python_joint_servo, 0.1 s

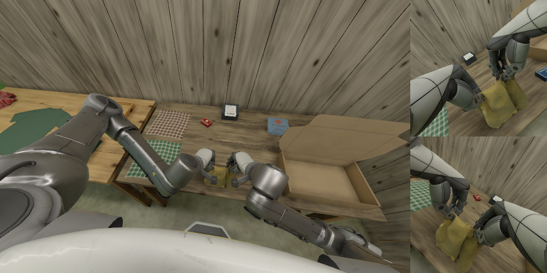R joints 13 32 -60 144 -3 -90 63, 401 -62 176, 3 21 -98, 97 22 8, 0, tips 19 51 131, 25 65 136, 6 61 136, -12 56 131. L joints 65 41 -112 143 0 -87 124, 399 23 172, 3 -20 -98, -98 17 -6, 0, tips 19 -49 131, 18 -64 135, 5 -61 134, -11 -59 131. Torso joints 842. Base. Head 9 52. Camera 130 10 734, 61 9 -79, 15 -99 0
right.servo_j([0.229, 0.565, -1.046, 2.517, -0.055, -1.565, 1.104])
right.gripper.move(0.000)
right.move_thumb(0.019, 0.051, 0.131)
right.move_index(0.025, 0.065, 0.136)
right.move_middle(0.006, 0.061, 0.136)
right.move_ring(-0.012, 0.056, 0.131)
left.servo_j([1.136, 0.717, -1.955, 2.493, 0.003, -1.523, 2.168])
left.gripper.move(0.000)
left.move_thumb(0.019, -0.049, 0.131)
left.move_index(0.018, -0.064, 0.135)
left.move_middle(0.005, -0.061, 0.134)
left.move_ring(-0.011, -0.059, 0.131)
torso.move(0.842)
base.move(0.000, 0.000, 0.000)
head.move(0.150, 0.900)

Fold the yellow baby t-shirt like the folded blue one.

right.servo_j([0.040, 0.283, -0.793, 2.515, -0.066, -1.684, 0.721])
right.move_thumb(0.022, 0.079, 0.115)
right.move_index(0.021, 0.040, 0.125)
right.move_middle(0.006, 0.049, 0.129)
right.move_ring(-0.012, 0.057, 0.131)
left.servo_j([1.279, 0.699, -2.035, 2.509, 0.073, -1.462, 2.281])
left.gripper.move(0.001)
left.move_thumb(0.022, -0.078, 0.114)
left.move_index(0.021, -0.041, 0.125)
left.move_middle(0.006, -0.053, 0.130)
